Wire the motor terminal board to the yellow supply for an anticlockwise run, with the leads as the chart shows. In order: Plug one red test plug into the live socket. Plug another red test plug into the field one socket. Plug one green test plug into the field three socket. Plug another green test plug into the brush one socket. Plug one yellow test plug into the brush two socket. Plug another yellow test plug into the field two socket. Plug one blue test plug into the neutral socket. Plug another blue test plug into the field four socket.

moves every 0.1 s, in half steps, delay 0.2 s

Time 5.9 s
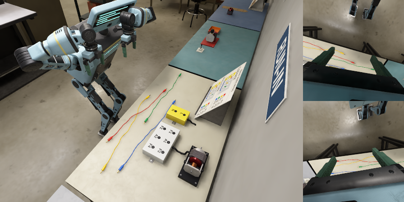C547 R422658460500600500542500591110e353625434 L466661513500600499542500591110e494626581

hold
B501499500
B504495499
B508490498
B511484497
B515480497
B518476496
B520472495
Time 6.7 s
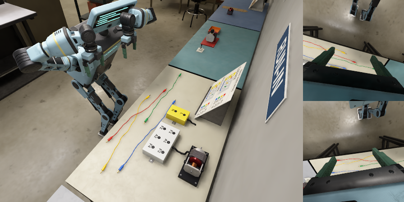C547 R423658452500600500543500590110e353625426 L467661504500600499542500591110e495626573

B523469494
B525467494
B526465494
B527463494
B527463494
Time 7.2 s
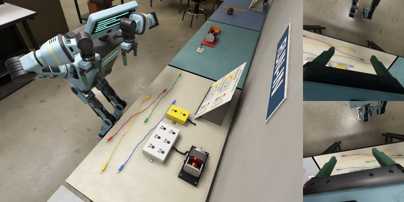C547 R425658430500600500545500589110e355625406 L470661482500600499544500590110e500626549

B526464494
B525466494
B524468494
B522470494
B520473495
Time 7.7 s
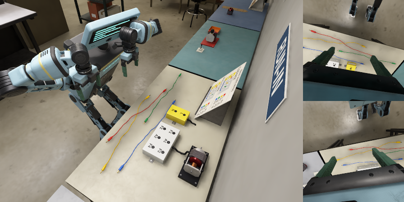C547 R426658408500600500547500588110e355625383 L472661458500600500546500589110e504626523

B517477496
B514481497
B511485497
B507490498
B504495499
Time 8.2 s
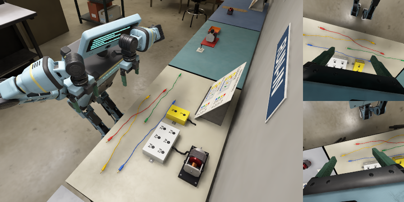C547 R427658390500600500548500587110e356625369 L474661440500600500548500588110e506626507

hold
hold
hold
hold
hold
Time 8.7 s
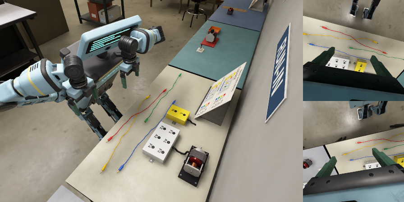C547 R427658389500600500549500587110e356625367 L474661439500600499548500588110e507626505

hold
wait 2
R501502502502502499500
R503504503505504496500
R509508508511506494500e492508496
R512512511518510492500e491510497
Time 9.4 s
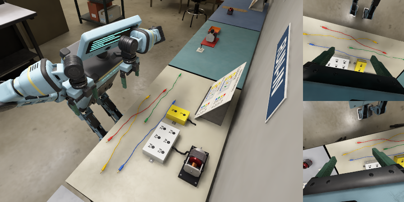C547 R427658389500600501550499587110e355626367 L474661438500600500548500588110e507626505

R517514515524516488500e486518496
R521514521527520485500e485524492
R526512523533522485500e484528490
R531510526541526483500e482530491
R538506526545530484500e481538487
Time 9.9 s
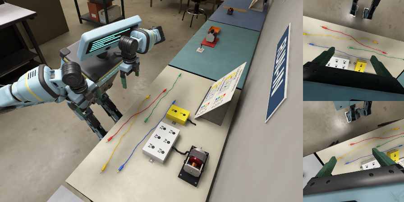C547 R432662393512597520560477577110e352631365 L474661438500600499548500588110e507626505

R541500525549534483500e483540486
R545494524556536485500e483546486
R549486522560538485500e485550486
R555480516565540488500e488554483
R559474507572542490500e491554484
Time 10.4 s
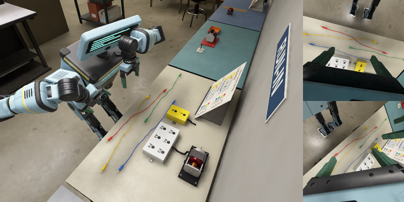C547 R443662400537575555572439534110e347642362 L474661438500600500548500588110e507627505

R560472498576542495500e495558483
R561472487578542501500e498562482
R562476476579542505500e503564482
R561482468581540506500e508560485
R561492462581538510500e512554486
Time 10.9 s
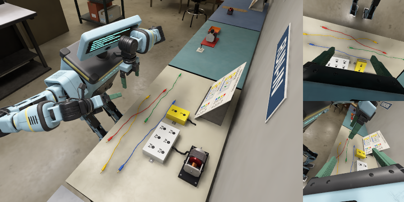C547 R459655400567527569568440458110e347658357 L474661438500600500548500588110e507626505

R562506457581536517500e518554484
R561518456580534521500
R558532459576530522500
R555548462573528525500e529544487
R551558469567526527500
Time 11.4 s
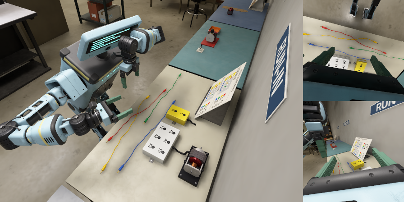C547 R477658388589491545546509412110e352673353 L474661438500600500548500588110e507626505

R548566479562524531500
R542576487556520531500
R536576493551518530500
R527578500545516530500
R521572506536514528500e530512495
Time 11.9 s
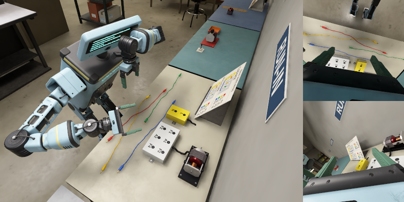C547 R488675382598497522519563425110e361683351 L474661438500600500548500588110e507626505

R516566510531512526500
R510558512526512523500
R506552511521510521500
R505540509516506516500e516502497
R502528508510504512500
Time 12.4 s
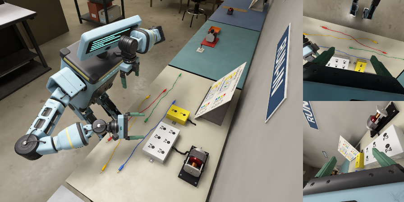C547 R493694385598517510490586450110e368687350 L474661438500600500548500588110e507626505

R501516504505502509500
R501508502
R500502500500500500500
hold
hold
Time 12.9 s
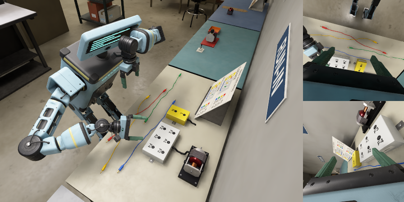C547 R493698386597523509484587454110e370687349 L474661438500600500548500588110e507626505

hold
hold
L498502501499498504500
L498506501497496509500
L496508499495494512500e511504515
L494510500493492517500e514502523
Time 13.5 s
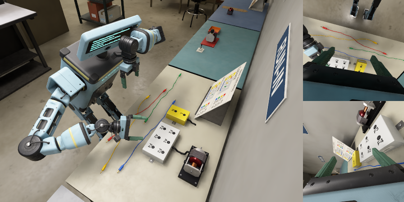C547 R493698386597522509484587454110e370687349 L474662438496600498546504589110e508627505

L492510500493490523500e519508528
L492510500492486528500e524514530
L492512500491482532500e526516536
L489510499489480537500e528518544
L489504499488476542500e531522551
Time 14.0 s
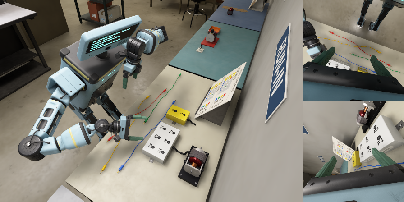C547 R493698386597522509484587454110e370687349 L471664438475596489533519592110e513630513

L489498499489470545500e529522552
L492496496491466551500e529526560
L500490494490464554500e527530561
L508486493490460555500e527534565
L517482493493456559500e523536568
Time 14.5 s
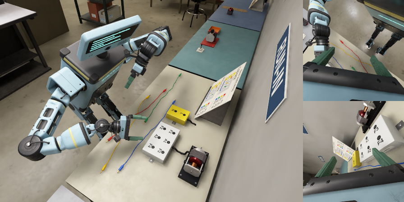C547 R493699386597522510484587454110e370687349 L470664437440572464488536593110e521636528

L529480493494452561500e518536572
L544480493496448562500e515540575
L558480492499446563500e511540574
L572486496500442565500e505540576
L584496501501440563500e499538578
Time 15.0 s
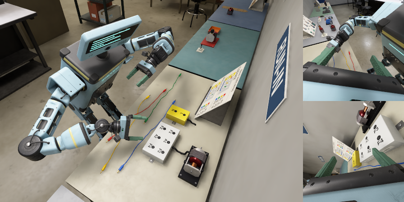C547 R493698386597522510484587454110e370687349 L479659435434535433435518574110e525646548

L595506508503440562500e494538575
L602518516505440561500e491540570
L607532527507440561500e486540569
L605542534507442556500e483534566
L602554544509444554500
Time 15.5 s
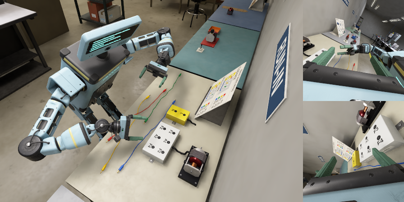C547 R493698386597522509484587454110e370687349 L508663440475507403410462521110e523657568

L594564552510446551500
L583568556513448548500
L571570559512452544500e477520547
L557570560512458538500e476526545
L548570560513462534500e477520539
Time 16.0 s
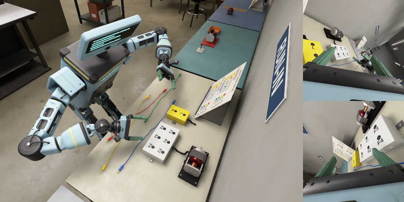C547 R493699386597523510484587454110e370687349 L531681456519515403438425476110e517664584

L537562558512466530500
L526552550508472527500
L519544540509476520500
L512534532507482515500
L507524523505488509500
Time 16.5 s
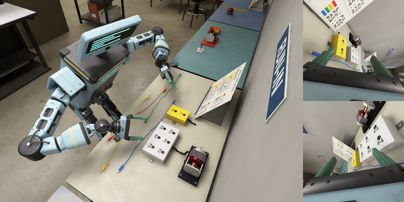C547 R493698386597522509484587454110e370687349 L539696470540531413467417456110e511668593

L504514511502494506500
L501504502
hold
hold
R502492499500508506496 L502494499505494503496
R501484497500514515490 L502488499509488503490
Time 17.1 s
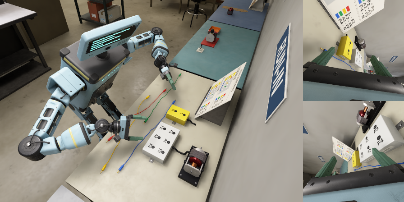C547 R493698386597522509484587454110e370687349 L540699472542533415472416453110e510669594

R503480495502518520500 L503486501514486504500
R502478493502522527493 L503486503517482507493
R500478494501524529500 L501486504519480507500
R496480495500524527494 L500488506519480507494
R494482494500524527500 L499490509519482507500
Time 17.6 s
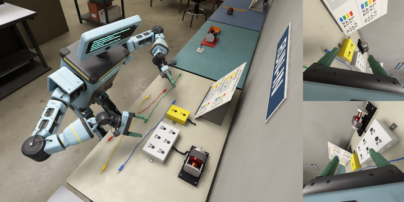C547 R494694384592539495462583459093e380684348 L540695472551544426483421441093e513663589

R494482494500524527493 L497492511516482505493
R492484494500526527500 L496494514516480505500
R488486495498526528493 L494498514518480505493e511462469
R486488496498528526500 L493500517518480505500e510466465
R484490497498528526494 L491502518518480505494e511472467
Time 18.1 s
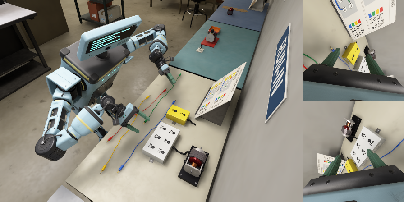C547 R491688383573563473432568473073e398679348 L539693476560559447501433426073e517654581

R480492498500526525500 L491504519518480505500
R477496499499528523492e545464511 L491506519518478503492
R473502500497528524500e540452513 L490508522518478503500
R469504501498528526497e536452514 L488510523518478505497
R463508503498528526500e527452512 L487514525519478507500
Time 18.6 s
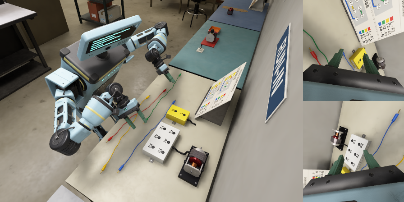C547 R485687382548576456414550492059e412669351 L537694481566569470519446418059e520647572

R459514504497528524500e516442510 L488518527520476504500
R454522506499528523500 L488524527520474504500
R450528507499528523500e505436515 L486528528521474506500
R446540509497528524500e503436516 L486534528523472507500
R442542510496530522500e509456516 L486534529523472505500
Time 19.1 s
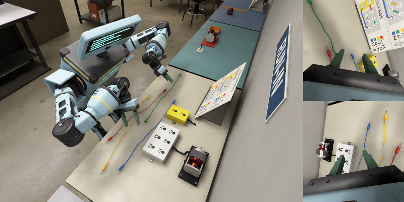C547 R473692384516582446406529516056e416655355 L533700489566575499541463416056e522643560

R441550512498530521500e514478512 L485536526523472505500
R440558515496528522500e519484513 L486542523523472505500e507496441
R433566515495528523500e522480516 L488548521523472505500e502490439
R431570515494528521500e526474521 L491548519521472506500e503504442
R431572515494528521500e534476527 L492552515521472508500e505514444
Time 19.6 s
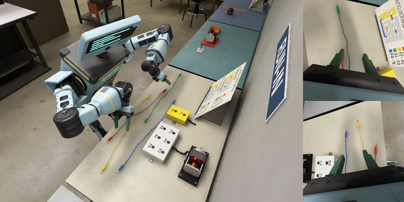C547 R458705387487580442408513538056e421646359 L529710495558576529562482424056e524642545

R437572512491528519500e539494525 L495554510521474508500e502510439
R452562509493524517500e536516516 L497546505517478507500e501512449
R474544504497516511500 L498530501510486505500
R489524504499508504500 L498516501505494503500
hold
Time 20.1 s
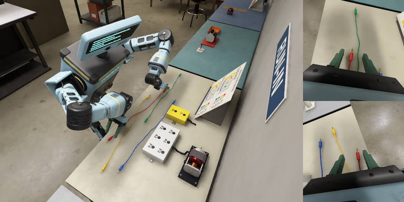C547 R443723390460571443419501558056e429647364 L528723498544571555579499439056e525646531

R501500502500500500500
R500500500 L500500500500500500500
R500502500500500500471 L500502500500500500471
R497512499 L500512500500502500500
R496524499 L501524502500504500500
